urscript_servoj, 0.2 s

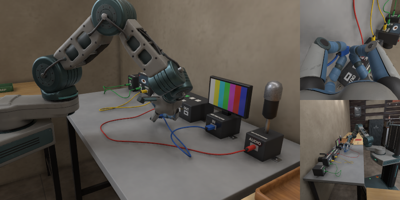R joints 43 30 44 102 -65 43 -32, 492 -299 58, 51 58 -63, 83 -14 54, 15, tips 0 -24 157, 11 0 154, 0 10 154, -24 0 157. Torso joints 531. Base. Camera -237 -788 391, 76 57 -31, 60 -80 0
servoj([0.7444, 0.5243, 0.7699, 1.7809, -1.1380, 0.7523, -0.5614])
rq_move(231)
set_thumb([0.000, -0.024, 0.157])
set_index([0.011, 0.000, 0.154])
set_middle([0.000, 0.010, 0.154])
set_ring([-0.024, 0.000, 0.157])
set_torso([0.531])
set_base([0.000, 0.000, 0.0000])

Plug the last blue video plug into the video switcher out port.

servoj([0.7139, 0.5925, 0.6916, 1.9152, -1.0718, 0.6396, -0.5814])
rq_move(255)
set_thumb([0.000, -0.017, 0.154])
set_index([0.006, 0.000, 0.151])
set_middle([0.000, 0.005, 0.152])
set_ring([-0.013, -0.001, 0.152])
set_base([0.000, 0.000, -0.0002])
